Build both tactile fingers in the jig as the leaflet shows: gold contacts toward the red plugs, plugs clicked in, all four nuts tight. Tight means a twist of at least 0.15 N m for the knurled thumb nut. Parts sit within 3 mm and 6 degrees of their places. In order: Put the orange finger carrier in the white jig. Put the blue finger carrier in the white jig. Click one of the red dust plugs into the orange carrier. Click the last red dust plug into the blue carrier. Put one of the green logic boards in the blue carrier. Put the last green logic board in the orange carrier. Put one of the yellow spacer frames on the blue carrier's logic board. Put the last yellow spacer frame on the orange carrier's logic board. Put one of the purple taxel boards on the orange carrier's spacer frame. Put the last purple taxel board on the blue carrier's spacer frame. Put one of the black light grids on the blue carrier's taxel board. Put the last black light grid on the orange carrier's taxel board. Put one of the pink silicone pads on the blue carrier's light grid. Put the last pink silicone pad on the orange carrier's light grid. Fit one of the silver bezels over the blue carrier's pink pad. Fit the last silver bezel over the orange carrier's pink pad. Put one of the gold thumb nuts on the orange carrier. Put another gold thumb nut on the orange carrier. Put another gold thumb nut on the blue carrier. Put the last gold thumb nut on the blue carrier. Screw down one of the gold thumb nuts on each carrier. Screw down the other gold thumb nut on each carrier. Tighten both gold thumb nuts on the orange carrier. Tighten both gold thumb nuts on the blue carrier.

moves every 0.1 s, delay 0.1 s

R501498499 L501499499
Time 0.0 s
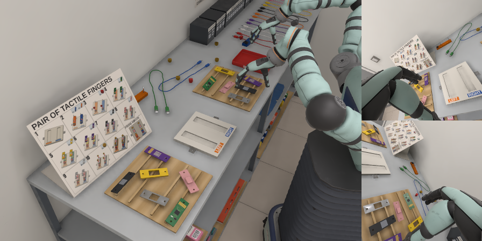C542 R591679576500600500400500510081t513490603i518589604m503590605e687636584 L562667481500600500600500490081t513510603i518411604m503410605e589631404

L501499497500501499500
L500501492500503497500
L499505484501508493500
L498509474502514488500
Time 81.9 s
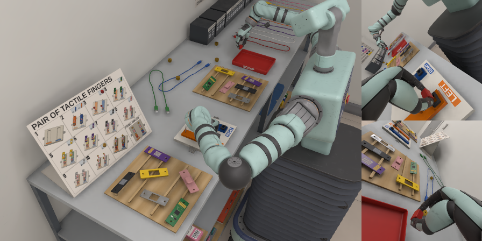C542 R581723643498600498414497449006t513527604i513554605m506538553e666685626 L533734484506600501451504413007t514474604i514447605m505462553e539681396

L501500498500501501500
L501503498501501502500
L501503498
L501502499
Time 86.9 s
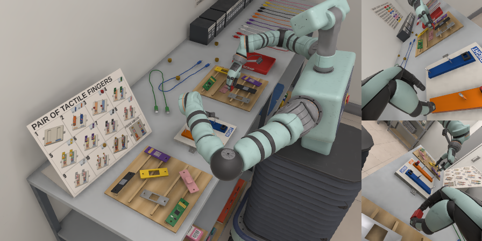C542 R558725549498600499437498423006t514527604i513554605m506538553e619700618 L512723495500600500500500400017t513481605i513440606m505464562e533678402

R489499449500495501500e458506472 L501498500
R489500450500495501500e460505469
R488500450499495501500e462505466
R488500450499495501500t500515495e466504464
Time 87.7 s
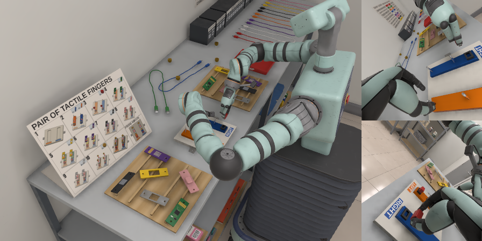C542 R547729507497600499450498414006t514527604i513554605m506538553e591704591 L512723494500600500500500400017t513481605i513440606m505464562e533678402

R501512499
R501503501500500500500
hold
hold
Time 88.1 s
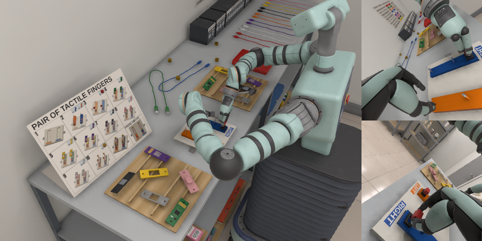C542 R547734506497600499450497413006t514527604i513554605m506538553e591707590 L512723495500600500500500400017t513481605i513440606m505464562e533678402

R501501500501500503500
R501503501502499504500
R502503501
R502502501
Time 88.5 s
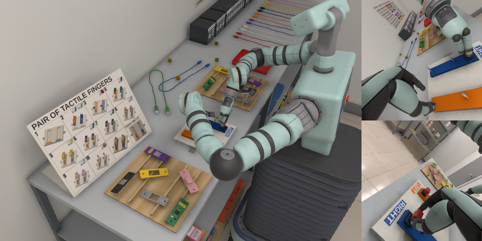C542 R546735506494600500451497413006t514527604i513554605m506538553e592708590 L512723495500600500500500400017t513481605i513440606m505464562e533678402

R501501501
R501500501
R502499500
R502499499
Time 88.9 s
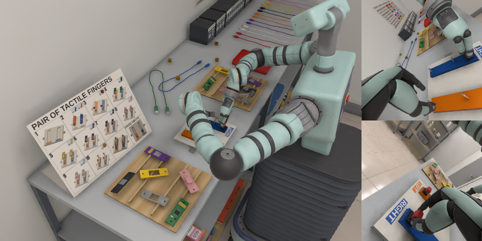C542 R547736506494600500451497413006t513527604i513554605m506538553e592708590 L512723495500600500500500400017t513481605i513440606m505464562e533678402

R501500499
R500500499
R500499500
R500500501
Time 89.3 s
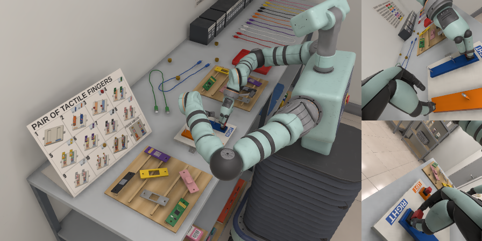C542 R546736505494600500451497413006t513527604i513554604m506538553e592708590 L512723495500600500500500400017t513481605i513440606m505464562e533678402

hold
R501501501
R502500500
hold
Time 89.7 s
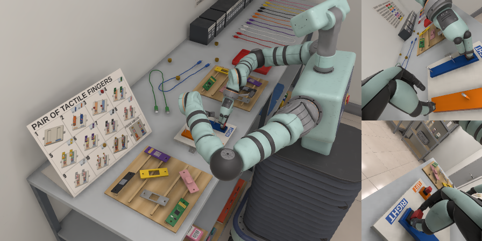C542 R546737506494600500451497413006t513527604i513554604m506538553e592708590 L512723495500600500500500400017t513481605i513440606m505464562e533678402

hold
R501499501t501519493i503482493
R501500501t503528488i505474488
R501501501t503529487i505473487
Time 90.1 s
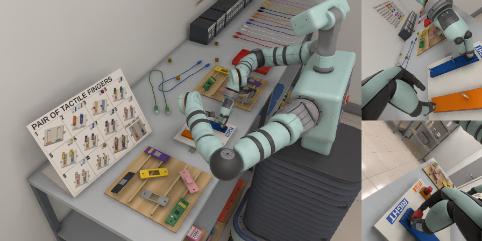C542 R546737506494600500451497413006t513527604i513554604m506538553e592709590 L512723495500600500500500400017t513481605i513440606m505464562e533678402

R501503501t503529486i505472486
R501503501500501499500
R501503500
R501504500500500500500
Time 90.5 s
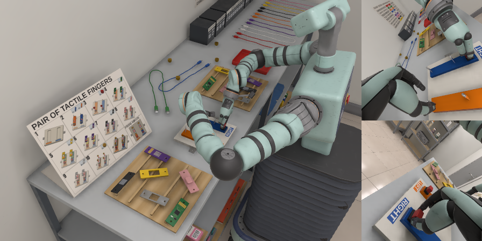C542 R546737506494600500451497413005t513528604i514554604m506538553e592709590 L512723495500600500500500400017t513481605i513440606m505464562e533678402

hold
R501501500
R501499500
hold
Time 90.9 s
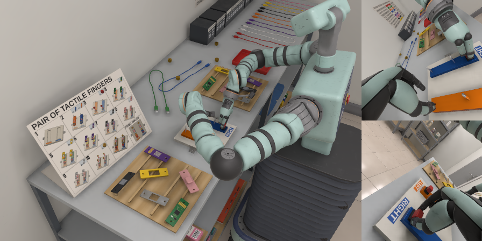C542 R546737506494600500451497413005t513528604i514554604m506538553e592709590 L512723495500600500500500400017t513481605i513440606m505464562e533678402

R501499500
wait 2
Rt501515495i502485495
Rt500501500i500499500
Rt500499500i500501500
R501499500t500499500i500502500
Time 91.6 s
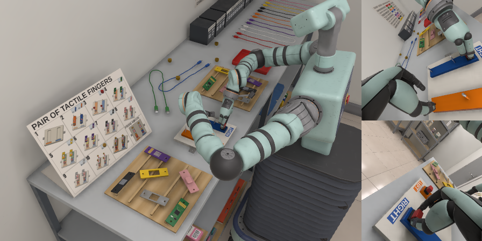C542 R546737506494600500451497413008t513526604i514555605m506538553e592709590 L512723495500600500500500400017t513481605i513440606m505464562e533678402

Rt500499500i500502500
R501497500t500498500i500502500
R501488500t500497499i500503500
R502479503t500497499i500501500
R505477516500503500500i500499500m500500501
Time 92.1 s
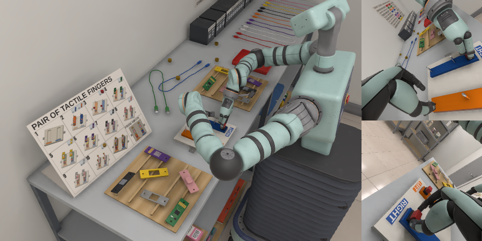C542 R546734506494600500451497413012t513523604i514558605m506538553e591706591 L512723495500600500500500400017t513481605i513440606m505464562e533678402

R509480532500506499500t500497500i499500500m500499505e513490525
R512486544500508499500m500498506
R514492549500508499500t499498501i499502500m500499506
R514496551500508499500m500500505
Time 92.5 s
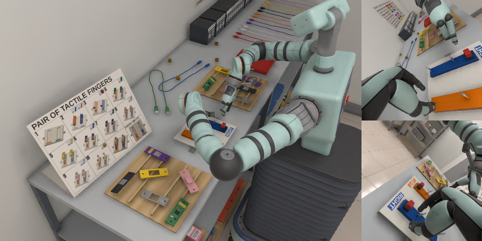C542 R550727521495600501443498418014t513520604i513558605m506536558e601702604 L512723495500600500500500400017t513481605i513440606m505464562e533678402

R513496552500508499500m500500502
R513496552500508499500m500500502e541496530
R514497551500508498500e543495527
R514497552500509498500e544492524
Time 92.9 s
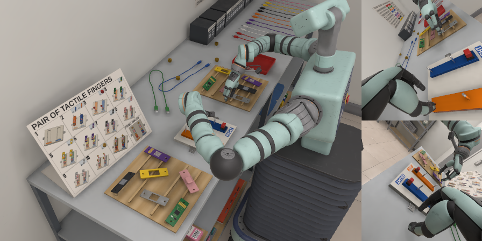C542 R556726543496600500433497426016t513519604i513559605m506536561e619700618 L512723495500600500500500400017t513481605i513440606m505464562e533678402

R514496552500509499500m500501501
R514496552500508499500
R513496552500508498500
R513496551500508498500
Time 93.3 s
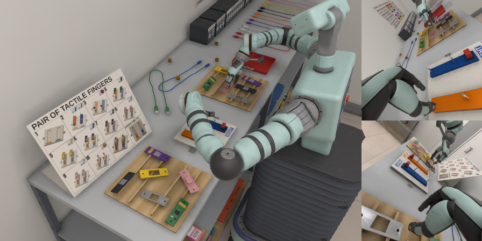C542 R562725566498600500424498435016t513519605i513559605m506537562e639694626 L512723495500600500500500400017t513481605i513440606m505464562e533678402

R513496551500508499500
R513497550501508499500
R513497548501508499500e531489501
R510496538500507499500
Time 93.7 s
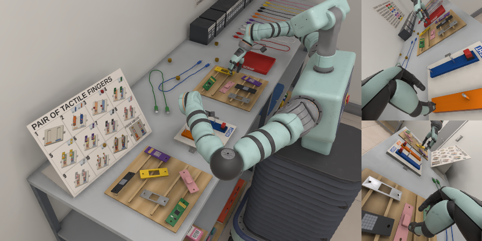C542 R567723588499600500417499444016t513519605i513559605m506537562e656688627 L512723495500600500500500400017t513481605i513440606m505464562e533678402

R507497526500505499500
R504499513
hold
hold
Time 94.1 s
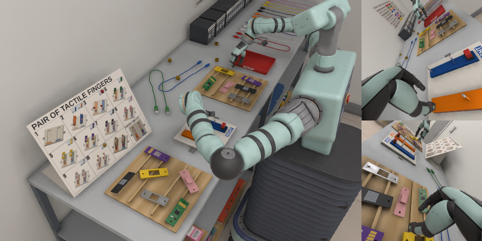C542 R570723598500600500414500450016t513519605i513559605m506537562e660686627 L512723495500600500500500400017t513481605i513440606m505464562e533678402

R501498499
hold
B495493500
B486481499
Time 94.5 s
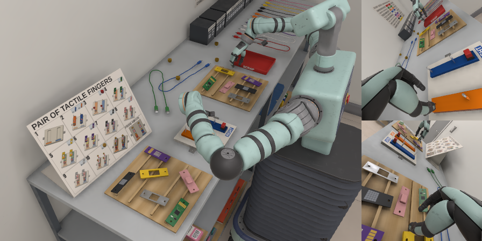C542 R570723598501600500414501450016t513519605i513559605m506537562e661685628 L512723495500600501500501400017t513481605i513440606m505464562e534678403

B478470498
B472462498
B469457498
B469457497
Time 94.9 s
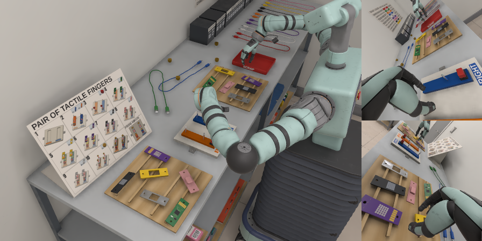C542 R590723607500600500413500450016t513519605i513559605m506537562e680685636 L532722504500600500499500400017t513481605i513440606m505464562e552678411

B473463497
B480473498
B489485499
hold
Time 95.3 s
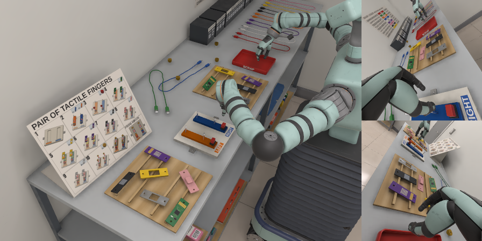C542 R605723614500600500413500451016t513519605i513559605m506537562e693686642 L546722512499600500499500400017t513481605i513440606m505464562e565679418

hold
hold
hold
hold
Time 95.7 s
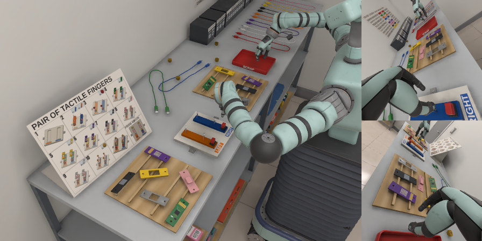C542 R603723613500600500413500451016t513519605i513559605m506537562e694685642 L544723511500600500499500400017t513481605i513440606m505464562e565678418

hold
hold
hold
hold
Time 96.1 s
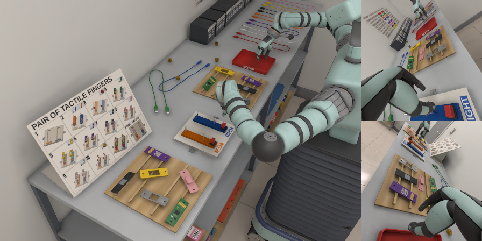C542 R604723613500600500413500451016t513519605i513559605m506537562e694685642 L545723511500600500499500400017t513481605i513440606m505464562e565678418

Lt500503501i500496501m500500504
Lt500512501i500487501m499498517
Lt500522500i503479500m498481536
Lt500525498i503479499m498454539
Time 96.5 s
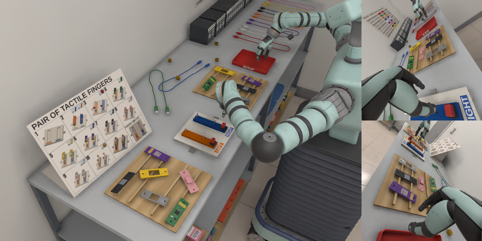C542 R604723613500600500413500451016t513519605i513559605m506537562e694685642 L545723511500600500499500400034t513491606i513428607m504462579e565678418

Lt500519497i503484498m499454526
Li503491498m500465509
Lm500482500
hold
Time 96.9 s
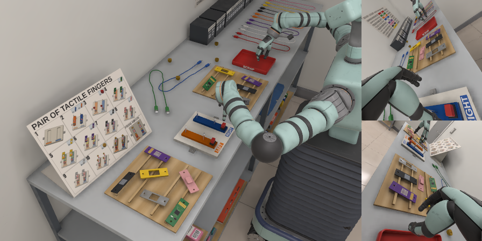C542 R604723613500600500413500451016t513519605i513559605m506537562e694685642 L545723511500600500499500400081t513510603i517413605m503415606e565678418

Lt500501500
hold
Li500498499
hold
L501499501
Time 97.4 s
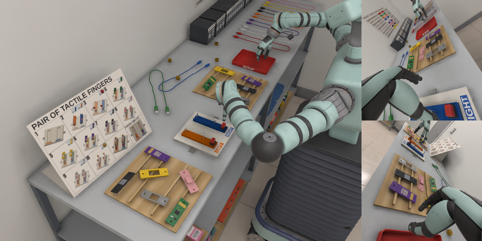C542 R604723613500600500413500451016t513519605i513559605m506537562e694685642 L545723511500600500499500400081t513511603i517414605m503410605e565678418

L499499509501497500500
L496500519502492500500
L494501532502488500500
L492501542503485501500
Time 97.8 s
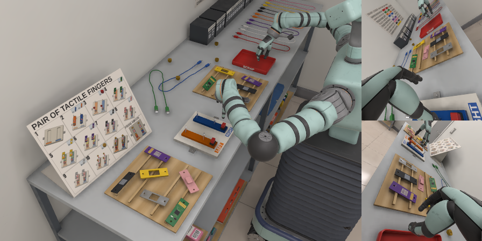C542 R604723613500600500413500451016t513519605i513559605m506537562e694685642 L543724519500600502509502400081t513511603i517414605m503410605e561682424

L490501548504483502500
L490501549504482502500
L490501549504482502500
L491501548504482502500
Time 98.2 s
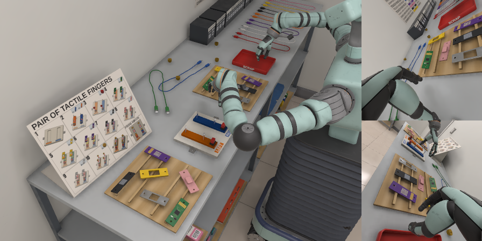C542 R604723613500600500413500451016t513519605i513559605m506537562e694685642 L538725541498600506535507407081t513511603i517414605m503410605e553689443

L491501548504482503500
L490501549504482504500
L490502549504482503500
L491502549504482503500
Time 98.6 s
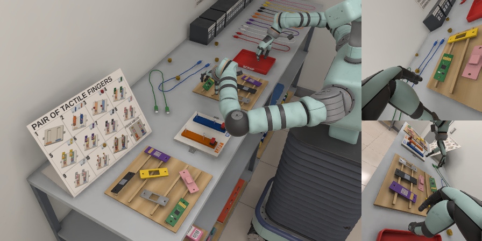C542 R604723613500600500413500451016t513519605i513559605m506537562e694685642 L533726563493599510558512420081t513511603i517414605m503410605e550694465

L491501548504482504500
L491502548504482504500
L491505546503482504500
L492509542503483505500
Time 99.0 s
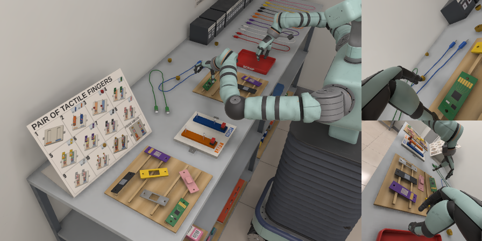C542 R604723614500600500413500451016t513519605i513559605m506537562e694685642 L529728584486598511577518439081t513511603i517414605m503410605e555696490

L495514528502486504500
L498516514502490503500
L499509504
hold
